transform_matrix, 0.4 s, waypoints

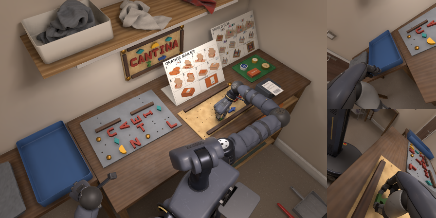R 259 -545 30, 0 -1 -100, 23 97 -1, 10, tips 16 29 124, 16 63 125, 7 45 63, -11 42 56, -22 42 51. L 360 300 253, 0 0 -100, -100 0 0, 96, tips 15 12 123, 21 -106 124, 4 -106 125, -13 -107 122, -28 -104 102. Base. Camera -139 368 1246, 45 -46 -76, -74 -67 -3
right matrix: -0.973 0.230 -0.004 0.259 0.230 0.973 -0.011 -0.545 0.002 -0.011 -1.000 0.030; gripper: 0.010; thumb: 0.016 0.029 0.124; index: 0.016 0.063 0.125; middle: 0.007 0.045 0.063; ring: -0.011 0.042 0.056; little: -0.022 0.042 0.051
left matrix: -0.003 -1.000 -0.002 0.360 -1.000 0.003 -0.001 0.300 0.001 0.002 -1.000 0.253; gripper: 0.096; thumb: 0.015 0.012 0.123; index: 0.021 -0.106 0.124; middle: 0.004 -0.106 0.125; ring: -0.013 -0.107 0.122; little: -0.028 -0.104 0.102
base: 0.000 0.000 0.000

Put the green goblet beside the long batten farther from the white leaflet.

right matrix: -0.973 0.230 -0.003 0.259 0.230 0.973 -0.011 -0.546 0.001 -0.011 -1.000 0.031; gripper: 0.008; thumb: 0.016 0.028 0.124; index: 0.016 0.064 0.125; middle: 0.007 0.045 0.064; ring: -0.010 0.042 0.056; little: -0.021 0.042 0.051
left matrix: -0.003 -1.000 -0.002 0.360 -1.000 0.003 -0.002 0.300 0.002 0.002 -1.000 0.253
